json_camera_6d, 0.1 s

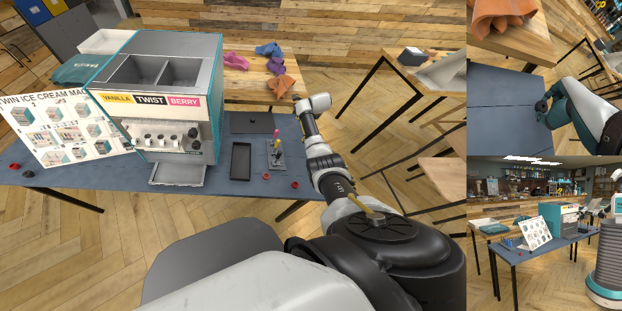R 386 -183 842, -3 55 83, 54 -69 48, 13, tips 15 27 124, 15 66 125, 6 43 65, -10 41 57, -22 41 52. Base. Head -20 52. Camera 1363, 3 -55 -84
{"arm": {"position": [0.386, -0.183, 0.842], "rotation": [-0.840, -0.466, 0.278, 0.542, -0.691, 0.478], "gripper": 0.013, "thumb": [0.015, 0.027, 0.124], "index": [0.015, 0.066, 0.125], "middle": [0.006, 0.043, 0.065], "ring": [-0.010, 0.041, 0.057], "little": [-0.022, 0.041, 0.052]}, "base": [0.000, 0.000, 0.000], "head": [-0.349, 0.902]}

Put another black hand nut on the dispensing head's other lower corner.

{"arm": {"position": [0.376, -0.215, 0.808], "rotation": [-0.795, -0.565, 0.220, 0.590, -0.639, 0.493], "gripper": 0.000, "thumb": [0.016, 0.037, 0.121], "index": [0.016, 0.057, 0.122], "middle": [0.006, 0.044, 0.063], "ring": [-0.010, 0.041, 0.057], "little": [-0.021, 0.041, 0.052]}, "base": [0.000, 0.000, 0.000], "head": [-0.350, 0.902]}
